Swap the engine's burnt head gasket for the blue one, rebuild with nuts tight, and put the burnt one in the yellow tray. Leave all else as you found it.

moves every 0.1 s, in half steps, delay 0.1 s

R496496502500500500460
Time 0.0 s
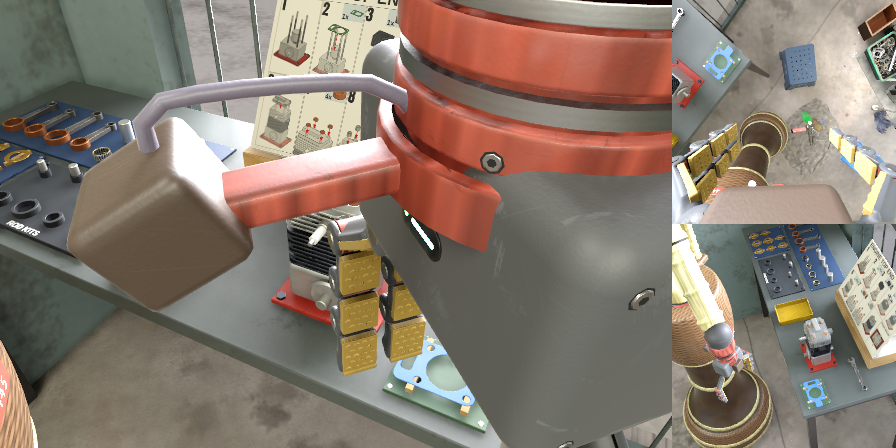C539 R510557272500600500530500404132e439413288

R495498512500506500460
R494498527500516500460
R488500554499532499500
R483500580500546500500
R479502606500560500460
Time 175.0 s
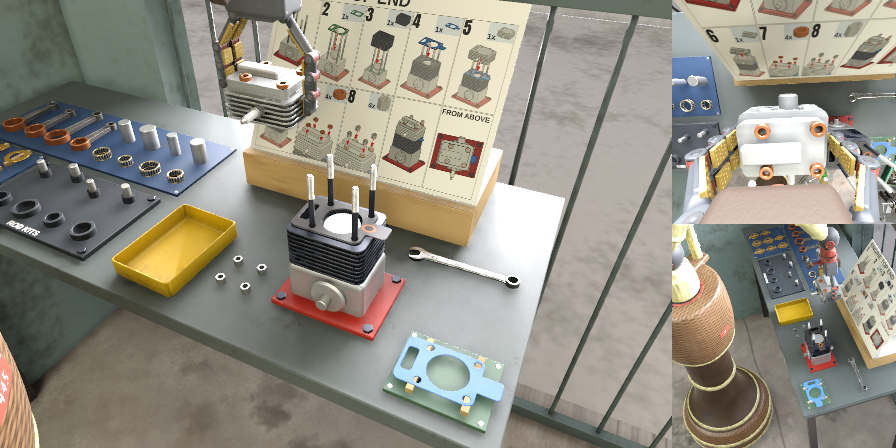C539 R479583421500600500588500453111e433435362

R498624496
R498624496
R498622493
R498614493
R500592494
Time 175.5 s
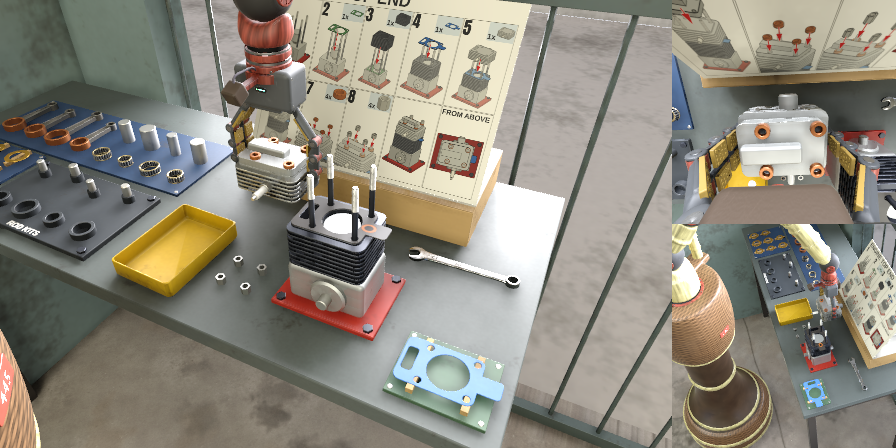C539 R479615421499600499588500453111e441456373

R501570496
R500546494
R500528494
R498510496
hold
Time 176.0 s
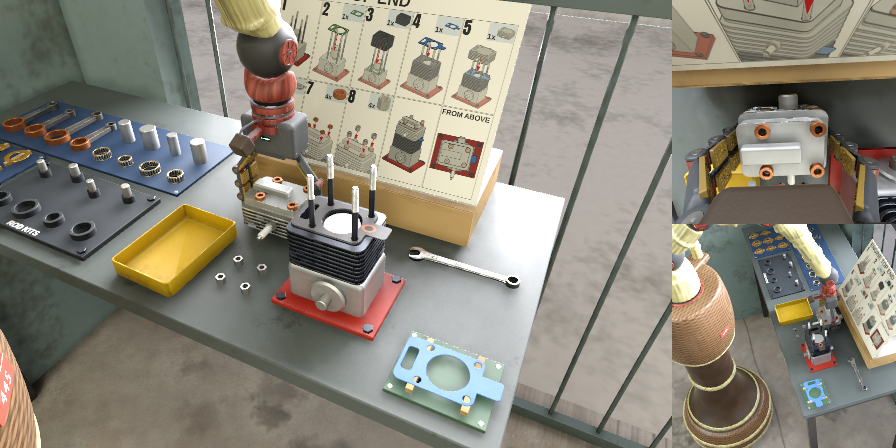C539 R479631421500600500588500453111e445471377

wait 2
R500492497
R500496497
R499500499
R499500499
R499500499
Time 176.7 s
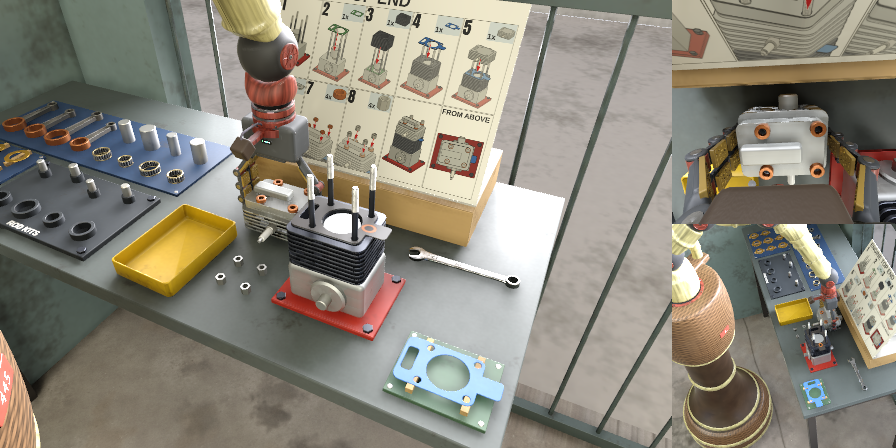C539 R479632421500600500588500453111e445472377

R497490497
R498490496
hold
hold
hold
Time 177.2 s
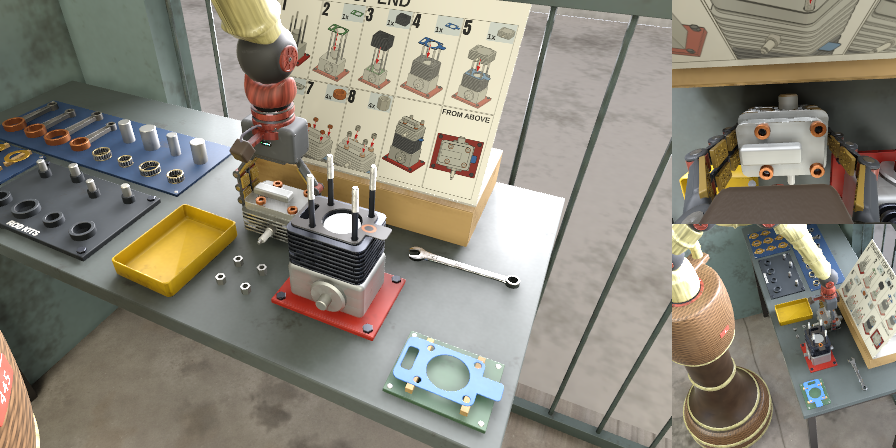C539 R479633421500600500588500453111e445473377

hold
R497492497500500500521
R499496499
hold
hold
hold
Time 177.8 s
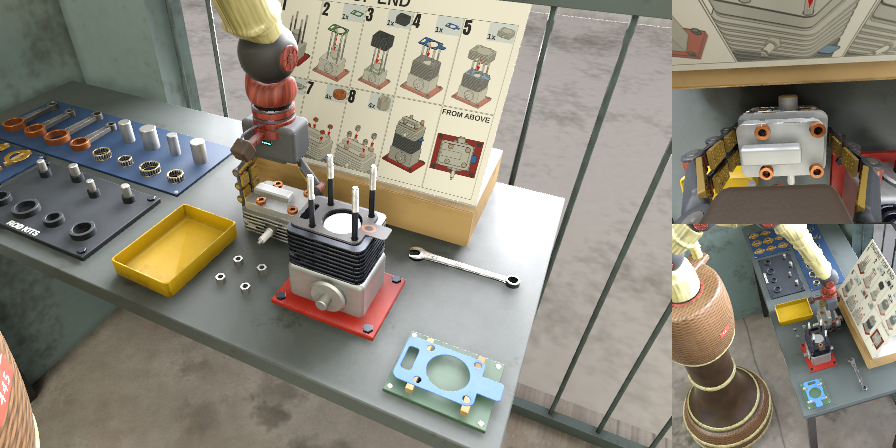C539 R479632421500600500588500453118e445473377

hold
hold
hold
R498494496
R498476496
R498454496
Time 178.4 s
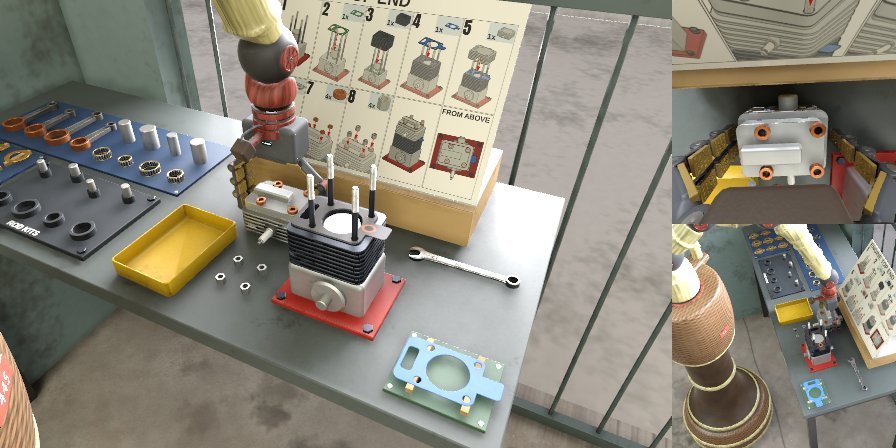C539 R479632421500600500588500453132e445473377

R499420499
R497396497
R499382499
R499386499500502500500
R499392499499518501500
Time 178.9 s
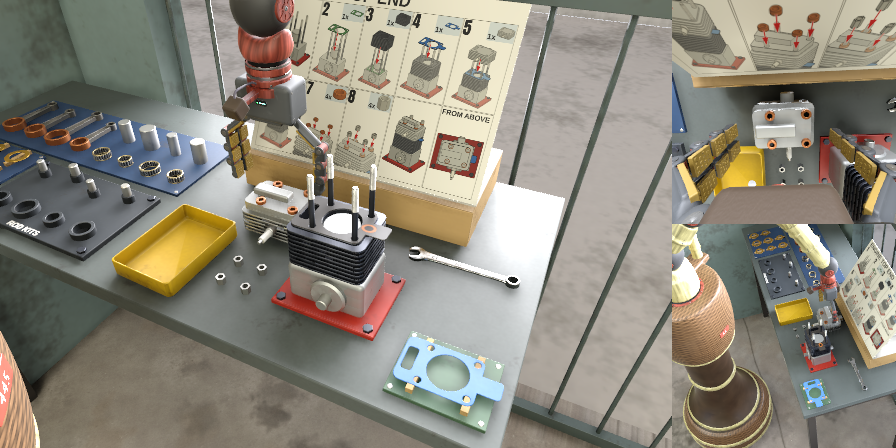C539 R479613421500600501588500453132e441457373

R500392500499536501500
R501382499499552501500
R501372496499560501500
R511382483499562501500
R524406465499562501460
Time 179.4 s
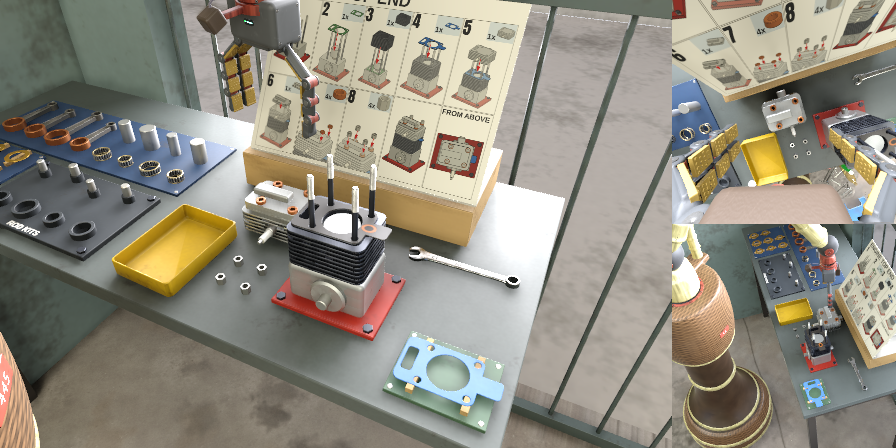C539 R479586421500600501569500428132e435438364

R547444434499562501460
R567472412499562501460
R579492396499564501500
R583496389499566499460
R582496388499566499460
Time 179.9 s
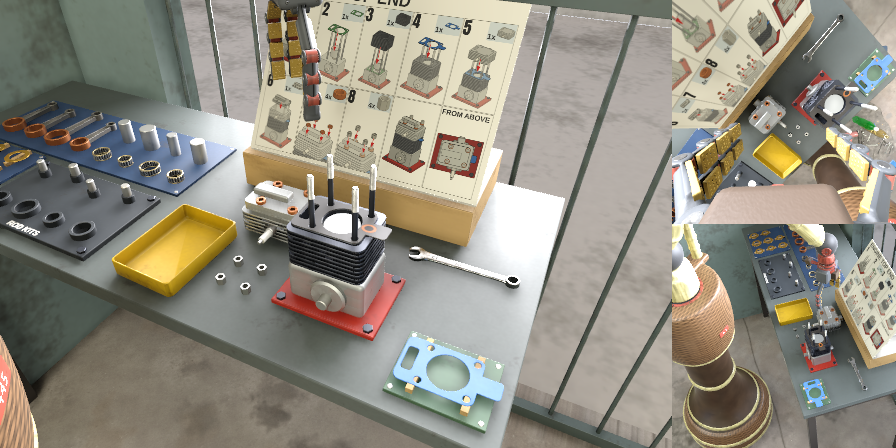C539 R491573405499600501521501402121e438429351

R582496388499564499460
R579496393499560499460
R572498401499556499460
R556502424499544499460
R539510446499532499462
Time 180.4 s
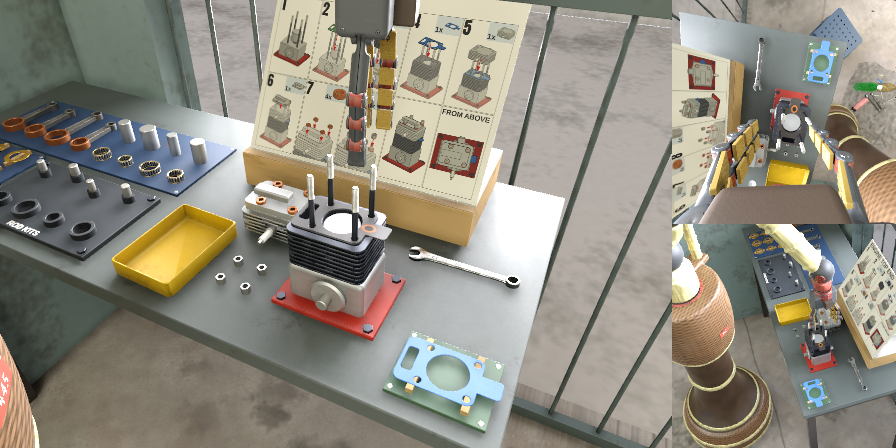C539 R512573379499600501468501405076e448429338

R520518469499518499500
R508522486
R503514494
hold
R498496496
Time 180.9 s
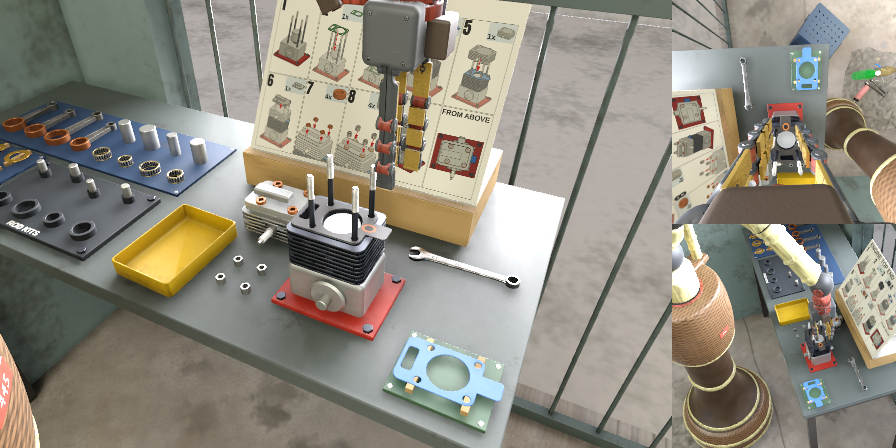C539 R518577371500600500453500412038e453432336

hold
hold
hold
hold
R498510496
R497526492500502500500
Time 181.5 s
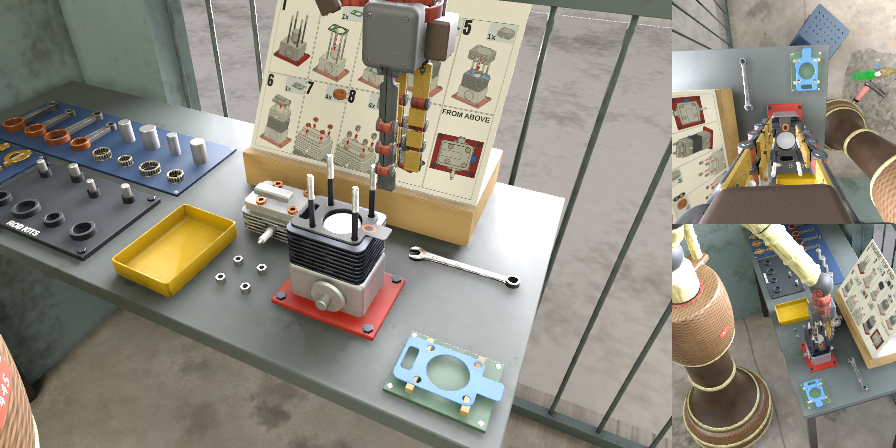C539 R518577371500600500454500411038e453432336

R497544492
R500552494
R500562497
R497568497
R496556499
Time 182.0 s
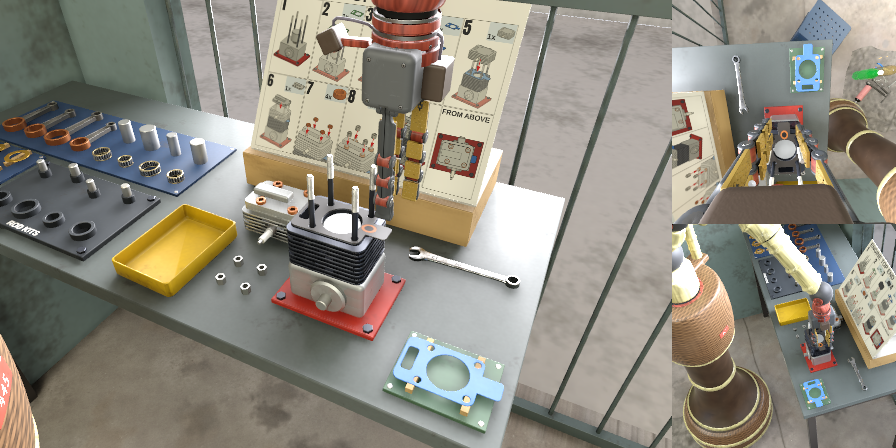C539 R518588370500600500453500412038e457439338

R497536497
R500514497
hold
hold
hold
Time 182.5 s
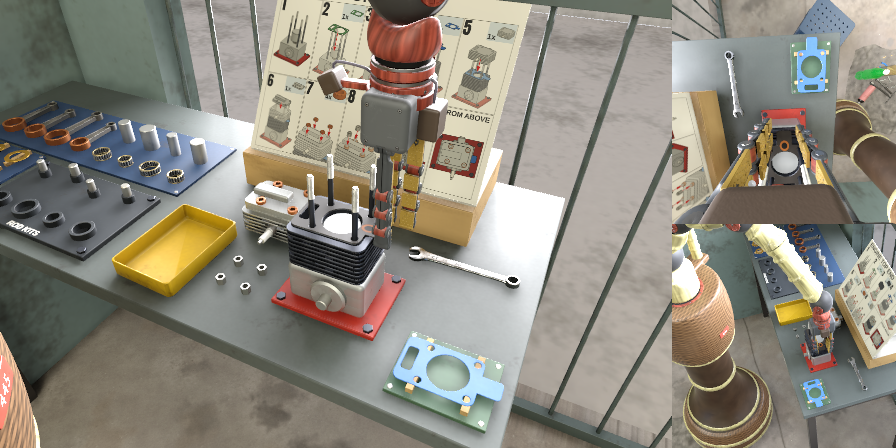C539 R518598370500600500453500412038e460445340

R499498499
R499500499
R499502499
R497504497
hold
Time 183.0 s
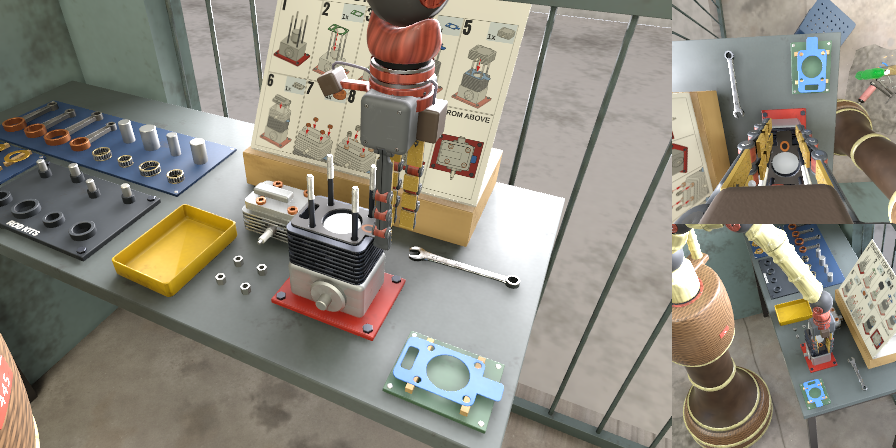C539 R518598370500600500453500412038e461445340

R498500496
hold
hold
R499496499
R499496499500500500478
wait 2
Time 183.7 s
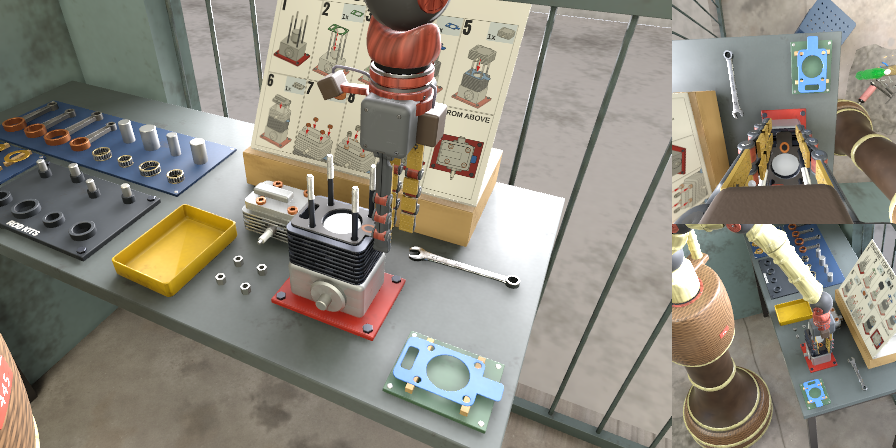C539 R518599370500600500453500412038e461446340

hold
hold
hold
hold
hold
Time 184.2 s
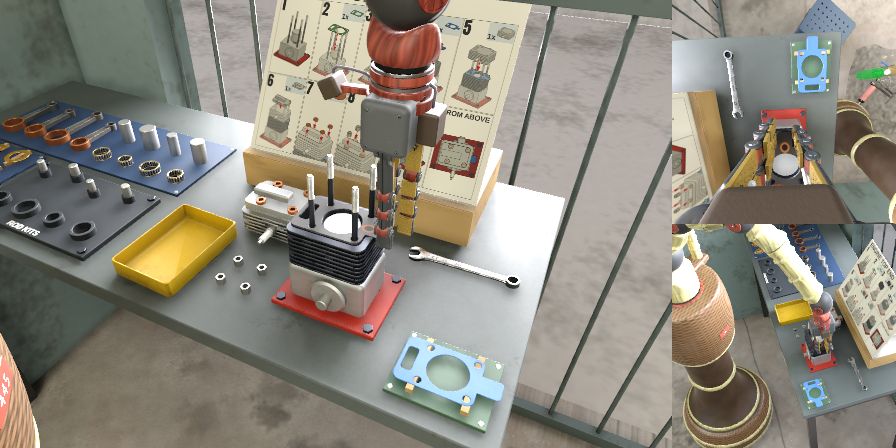C539 R518599370500600500453500412025e461446340

hold
hold
hold
hold
R497488497
R497478497
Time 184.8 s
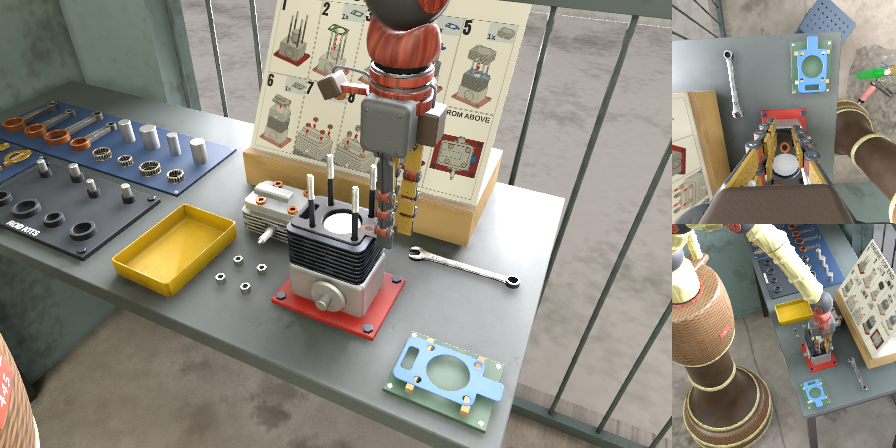C539 R518599370500600500453500412024e461446340

R497466497
R498462496
R500460497
R500460497
R497458497
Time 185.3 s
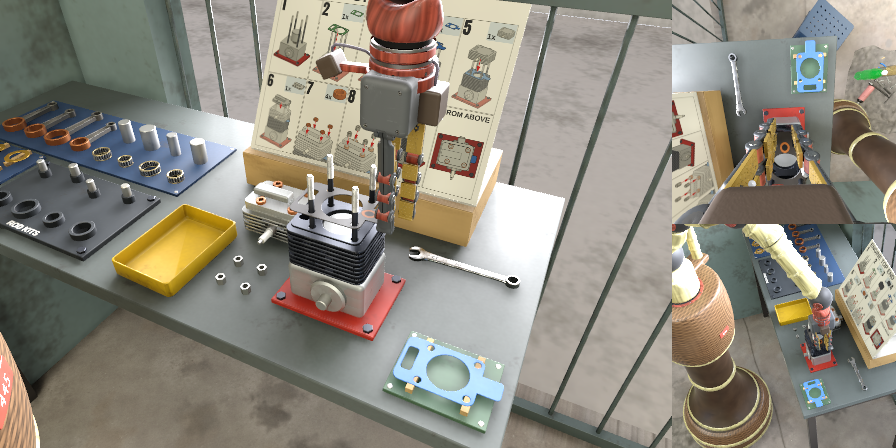C539 R518592370500600500453500412024e458441339

R497458497
R497458497
R499458499
R500452497
R496446499500498500500
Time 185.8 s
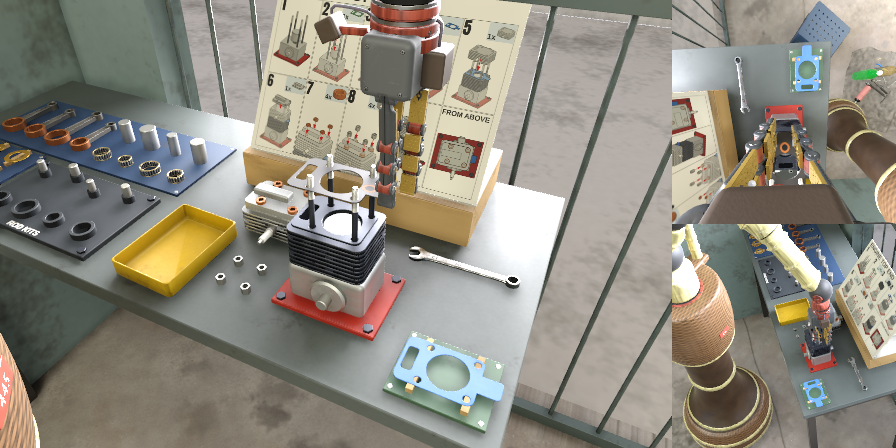C539 R517583370500600500453500412024e455435337

R483450506500490500500
R465462517500480500500
R438478532500464500500
R414490546500450500500
R395496558499438501500
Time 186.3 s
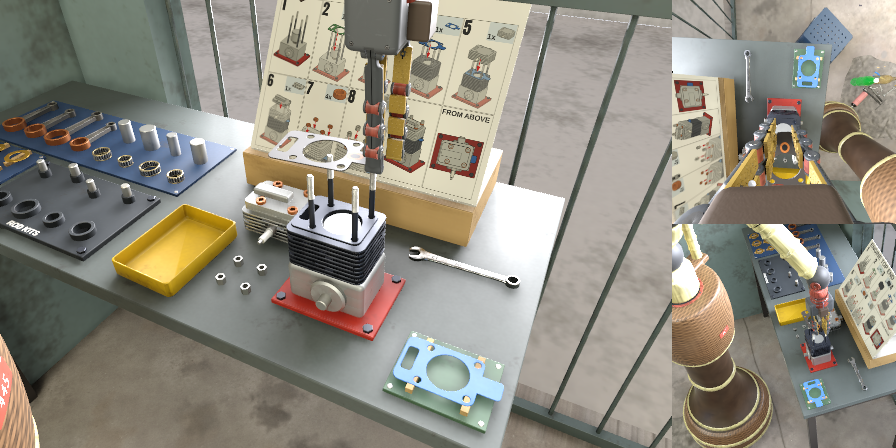C539 R511573374501600500465500406024e447428336

R386496561500434503500
R382498563500432503500
R382498563501430501500
R384496564501430501500
R384496564501430501500
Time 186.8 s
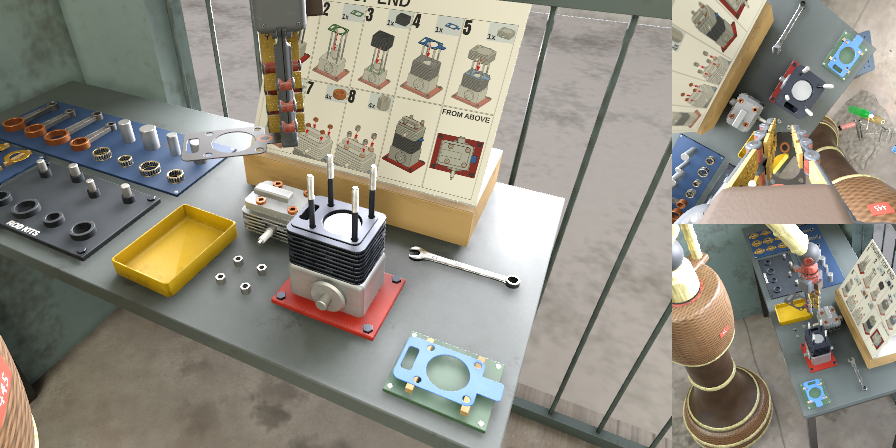C539 R484573390501600499521499402024e433423344

R384498564500430503500
R384498564500432503500
R389502561502434504500
R399508554503440503500
R422532540503454503500
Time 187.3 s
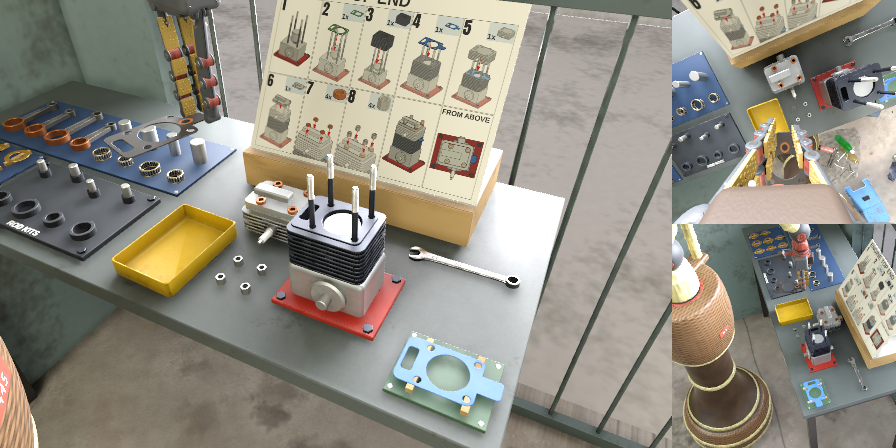C539 R455573406501600499572499431024e419422352

R447560528501470501500
R475594512500484503500
R492616503501494501500
R501628499
R501624496
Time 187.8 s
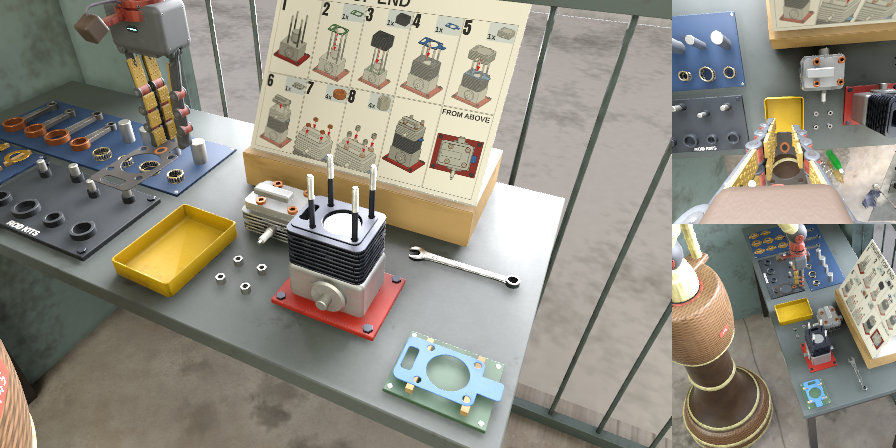C539 R443591413500600499587500451024e418432364

R500606494
R498584496
R500556497
R500536497
R500516497
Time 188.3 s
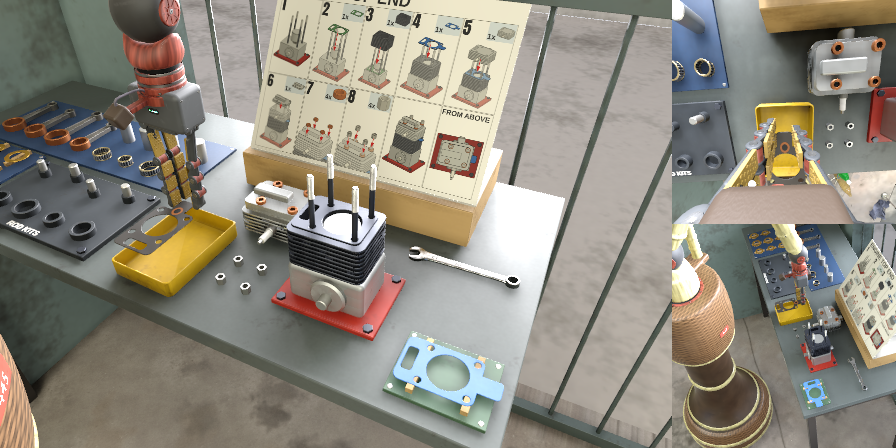C539 R443616413500600500587500451024e423451375

hold
hold
R500496497
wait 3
R501506499
R503520500
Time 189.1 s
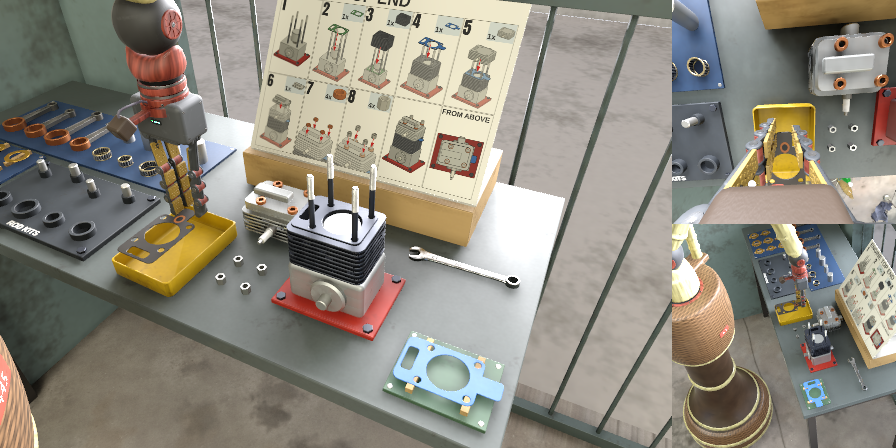C539 R443619413500600500587500450024e424453376

R503536500
R501544501
R501540499
R500528497
R498512496
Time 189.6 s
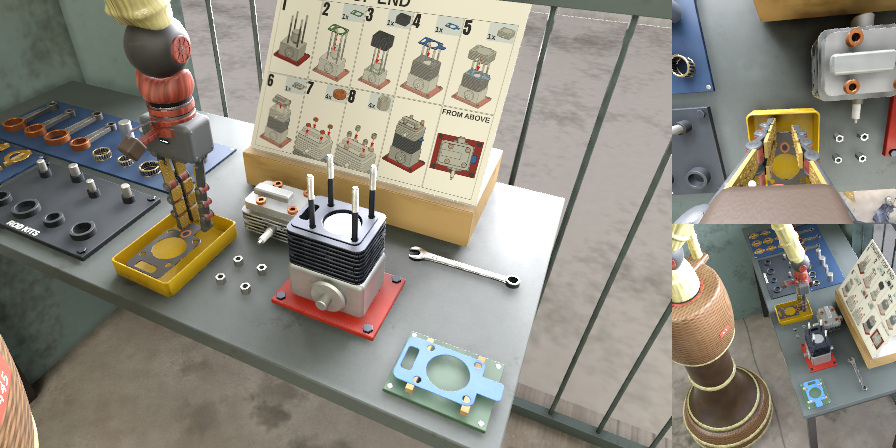C539 R444628414500600500587500450024e426461379

R497502497
hold
hold
hold
R500498497
R500502497
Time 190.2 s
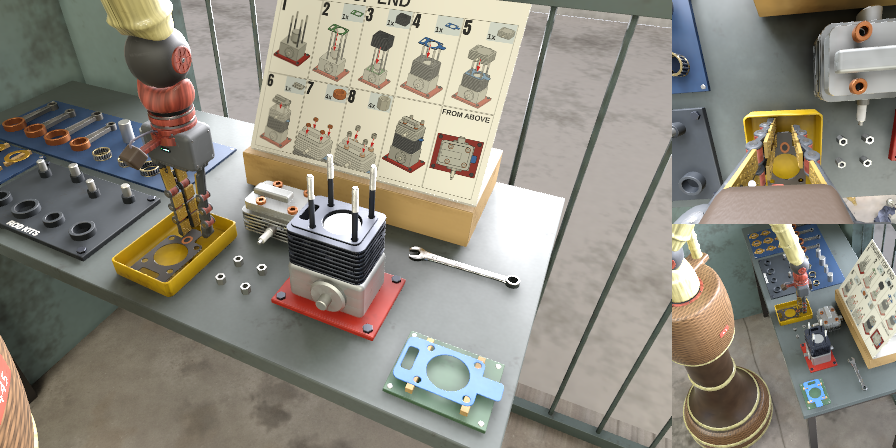C539 R444630413500600500587500450024e426462380

R500506497
R499508499
R499506499
hold
R499496499
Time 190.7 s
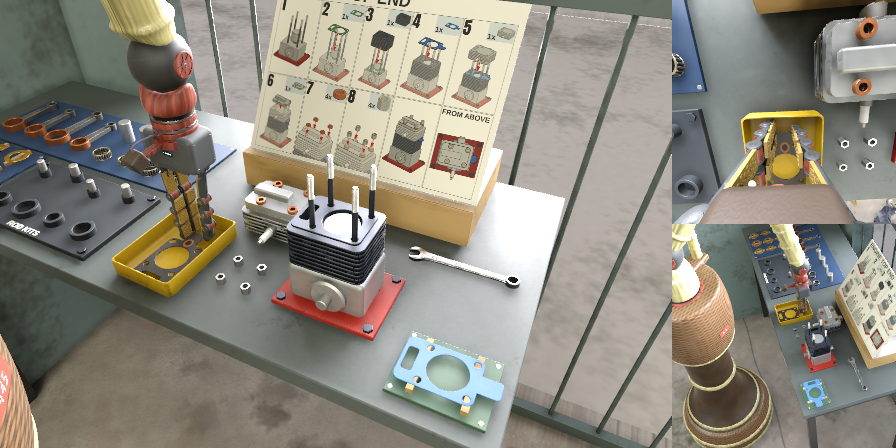C539 R444632413500600500587500450024e427464380

hold
hold
R498496496
hold
hold
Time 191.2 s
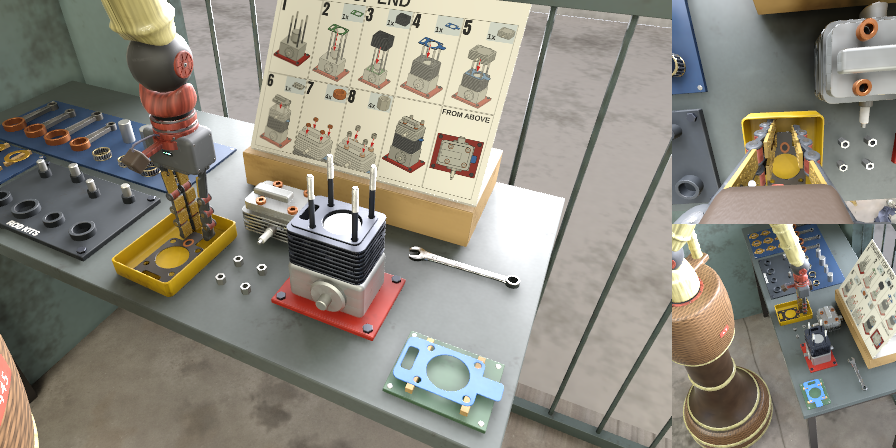C539 R444632414500600500587500450024e427464380

R499496499500500500514
hold
hold
hold
hold
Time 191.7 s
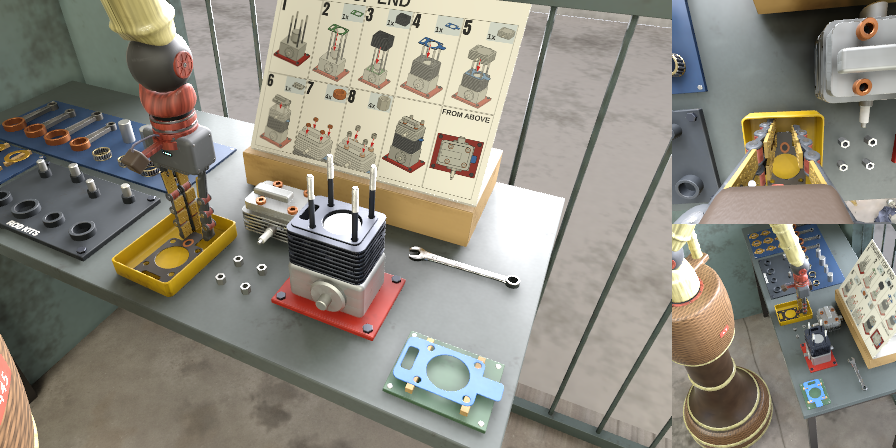C539 R444632414500600500587500450025e427464380

hold
hold
hold
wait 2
R498478496
R498456496
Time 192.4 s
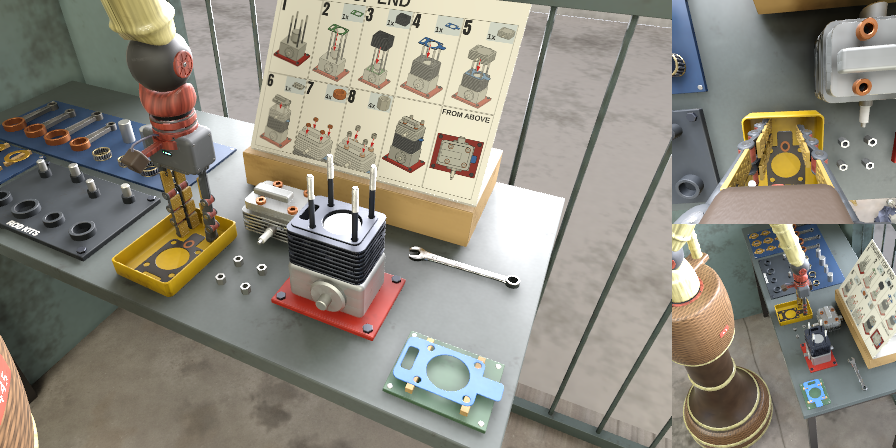C539 R444631414500600500587500450038e427464380

R499420499
R499396499500502500500
R500372500500506500500
R499364499500512500500
R499360499500520500500
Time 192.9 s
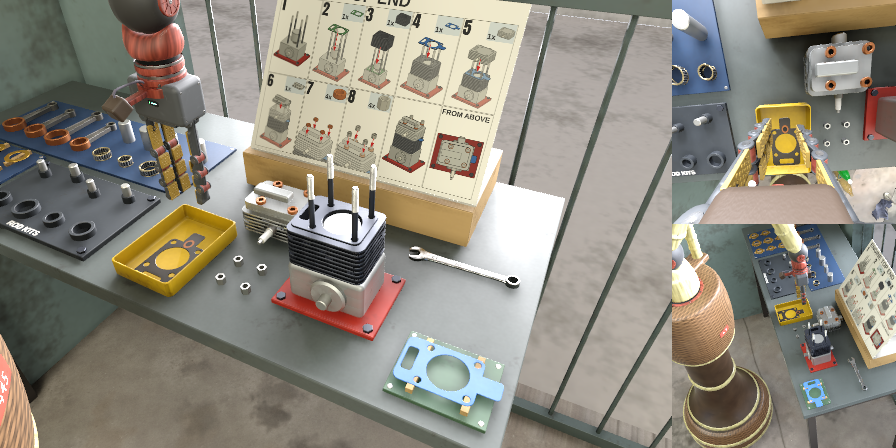C539 R444605413500600501585500447038e421442370

R500362497499526501500
R510368493497530500500
R521382484497532500500
R544414464499532501500
R567444445499530501500
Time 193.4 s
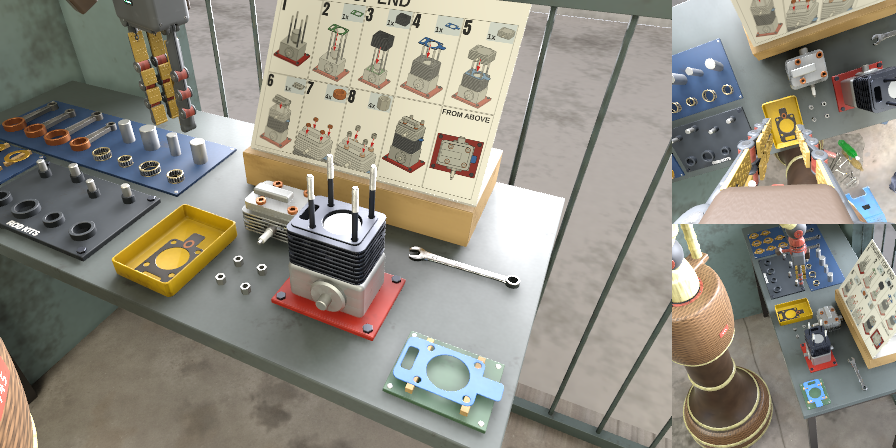C539 R447577411501600501571500430038e416425357

R590474426499530501500
R604488416499532501500
R608498412499532499500
R610498413499530499500
R607496414499530499500
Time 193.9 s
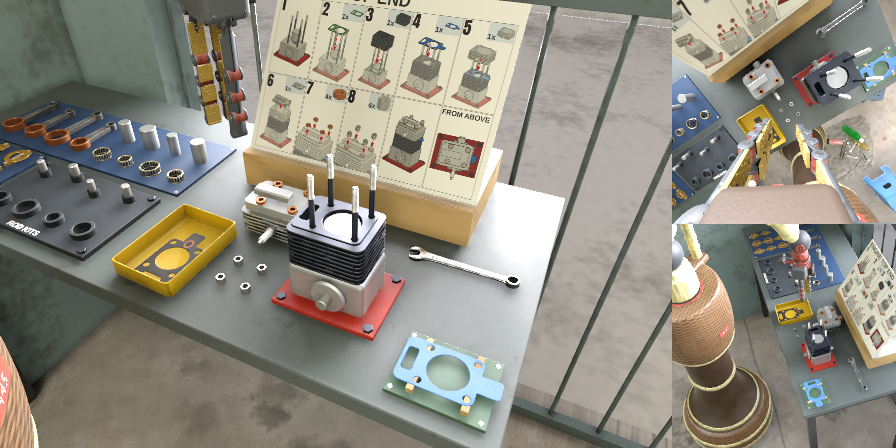C539 R470573393500600501550501414038e425421345

R608496412499530499500
R608496412497530497500
R608498412497530497500
R610498413499532499500
R608498412499532499500
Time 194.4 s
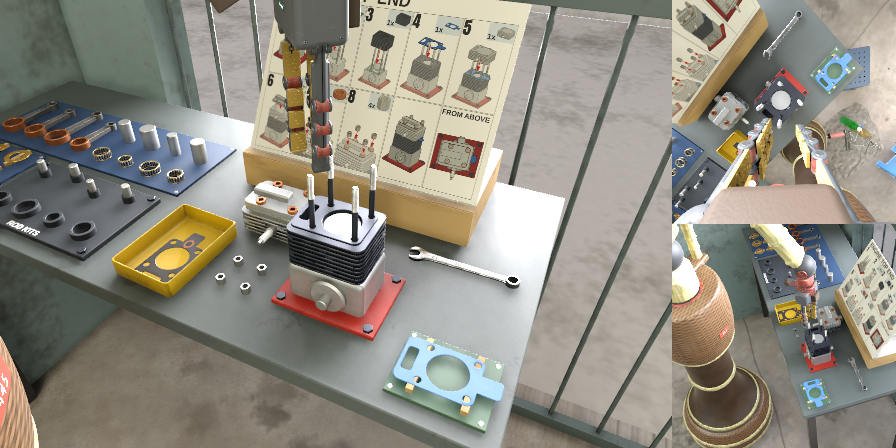C539 R497572372499600500526501404038e439423336

R611496412500530497500
R610496411498530496500
R608498412497530497500
R608498412499530499500
R610500413499530499500
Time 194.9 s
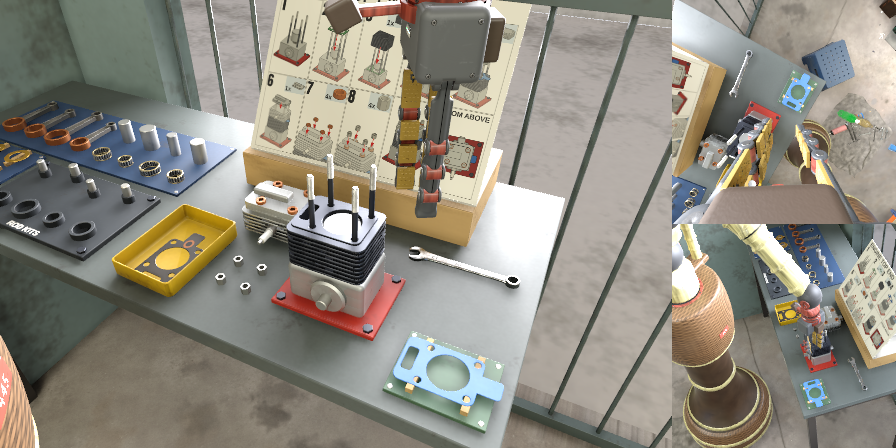C539 R525572351499600500500500400038e453428326

R604506416499532499500
R586526430499530499500
R563552446500530497500
R535588467498530496500
R516614485498532496500
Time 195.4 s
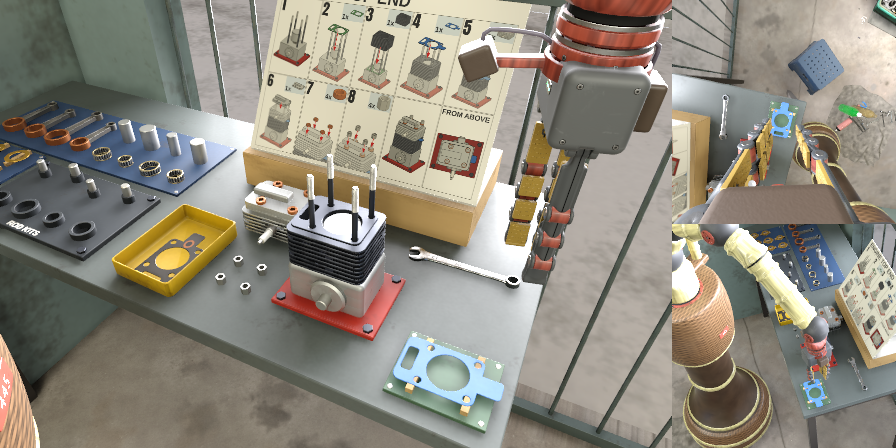C539 R547580334499600501474501403038e468439317

R501632499499530499500
R499630501500528497500
R496614502500518497500
R496590499500510497500
R497562500
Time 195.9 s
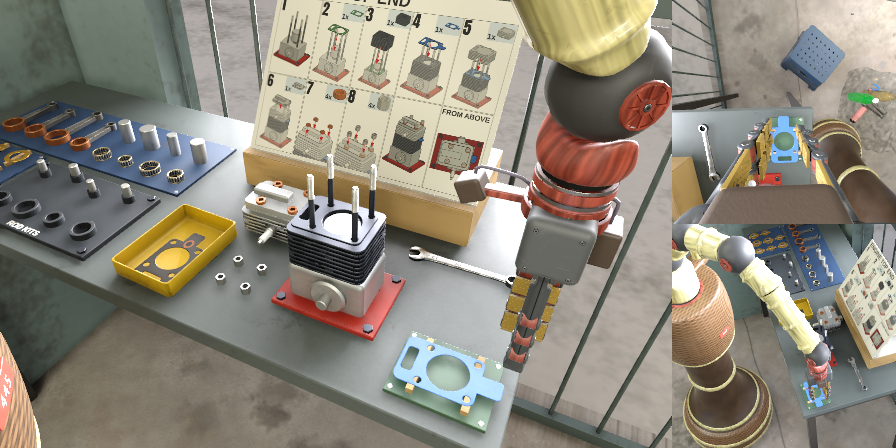C539 R548610333499600500454500411038e479460319

R497538500
R497516500
R497504500
hold
hold
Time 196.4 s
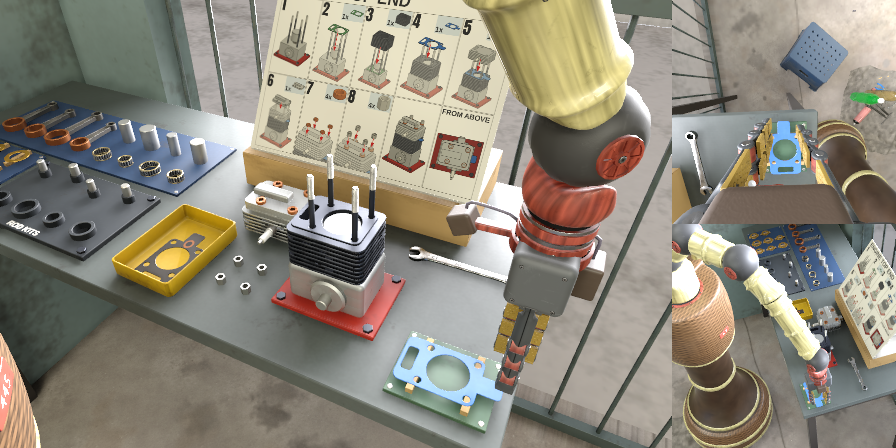C539 R548618333500600500453500412038e481467319

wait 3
R499508499
R500520497
R500534497
R501536499
R501534499
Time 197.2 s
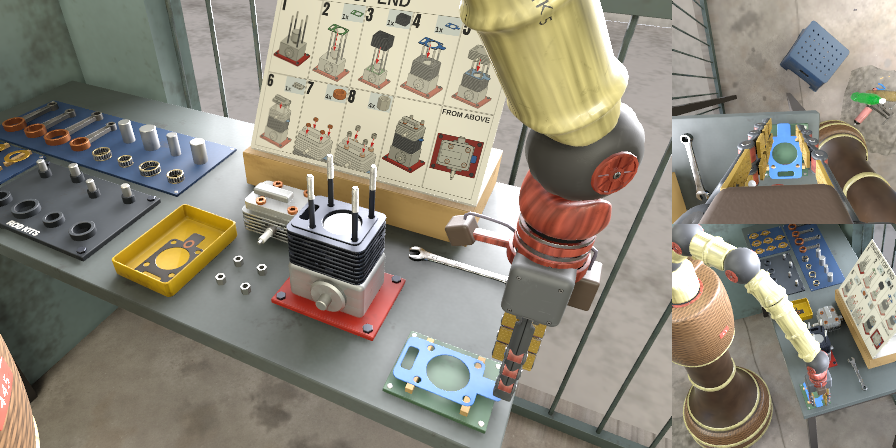C539 R548622333500600500453500412038e483470320

R499526499
R499514499
hold
hold
hold
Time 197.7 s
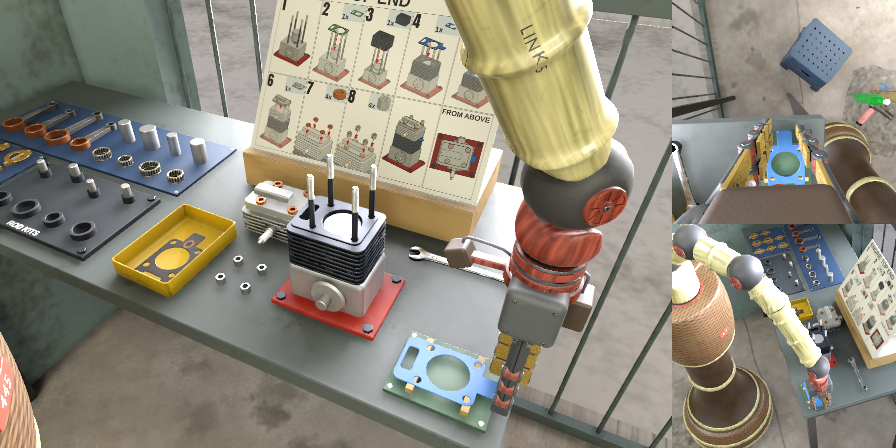C539 R549628333500600500453500412038e484475320

hold
R499498499
R499502499
R499504499
R497506497
hold
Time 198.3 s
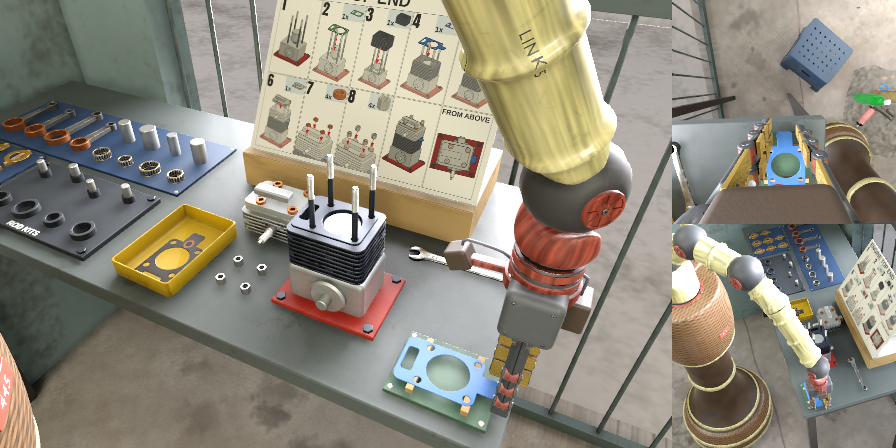C539 R549629333500600500453500412038e484476320

R496500499
hold
hold
hold
R499496499500500500478
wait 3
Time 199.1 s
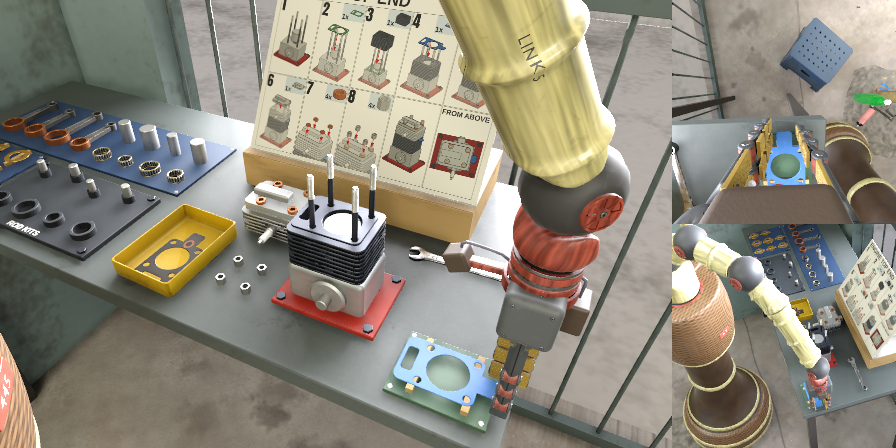C539 R549629333500600500453500412036e485477320

hold
hold
hold
hold
hold
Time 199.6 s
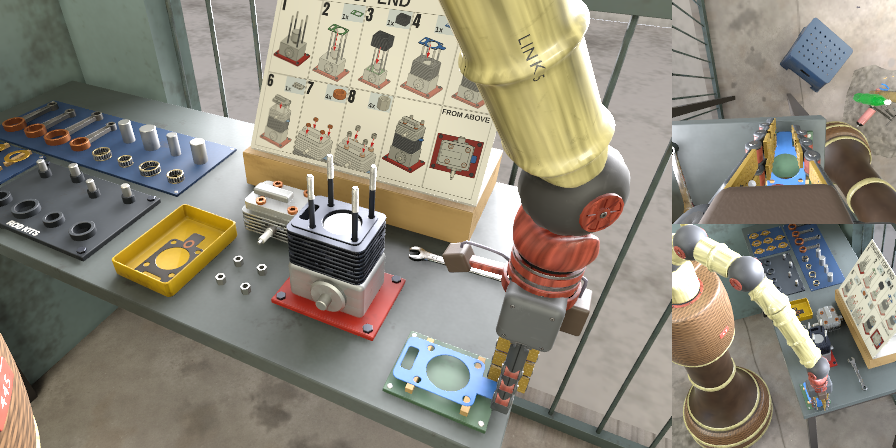C539 R549630333500600500453500412025e485477320

hold
hold
hold
R499482499
R499468499
R499458499
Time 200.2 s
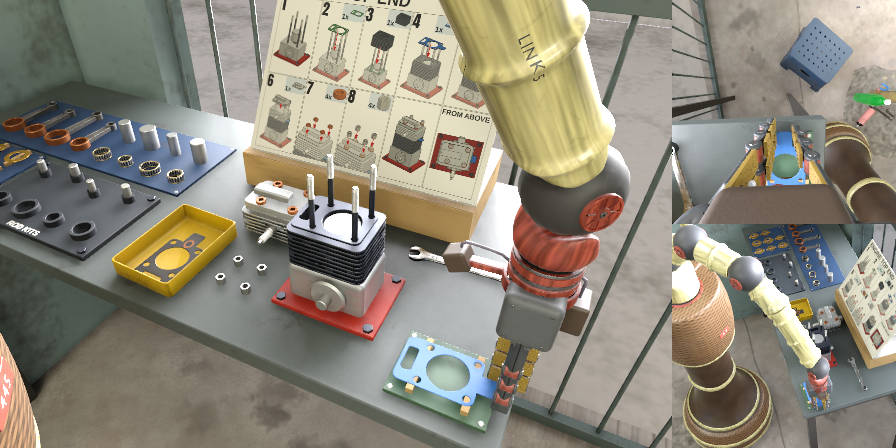C539 R548629333500600500453500412024e484476320

R499460499
R499474499
hold
hold
hold
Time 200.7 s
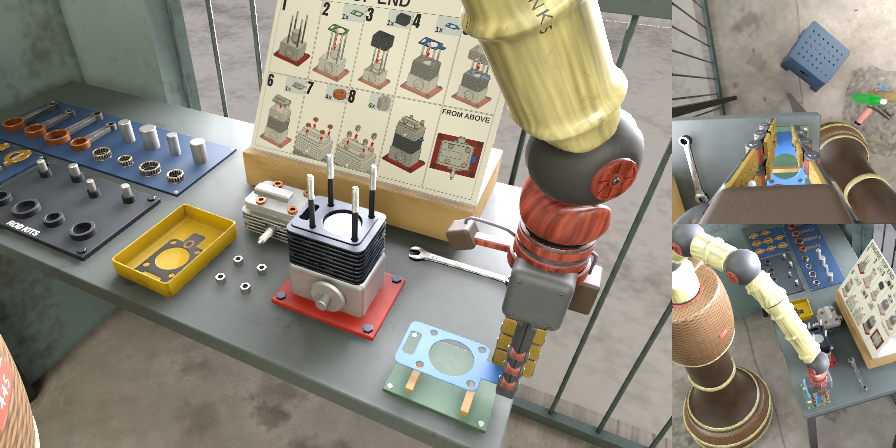C539 R548622333500600500453500412024e483471320

hold
R496494499
hold
hold
hold
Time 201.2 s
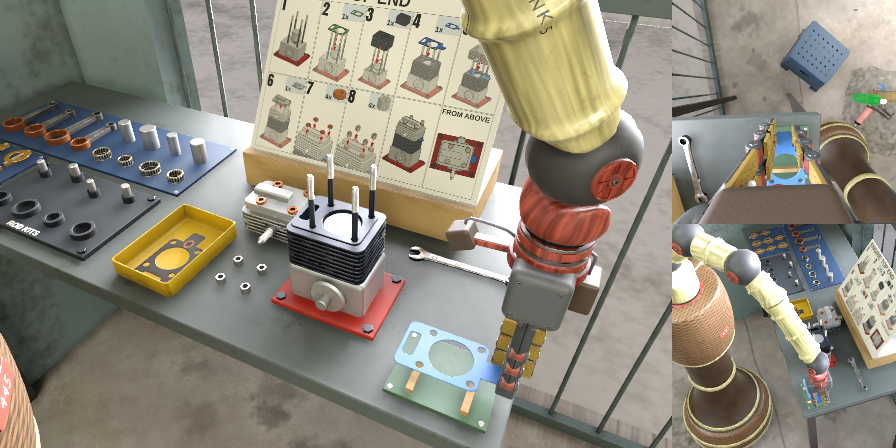C539 R548622333500600500453500412024e483470320

R497482503
R492462509
R486430515
R480408519
R477388525
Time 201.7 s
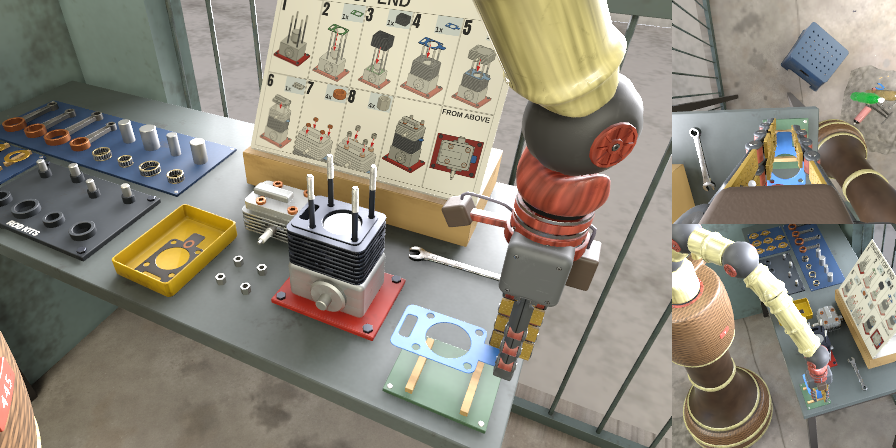C539 R547613335501600500453500412024e480465320

R474380528
R474376528
R474376528
R473386529
R470402532
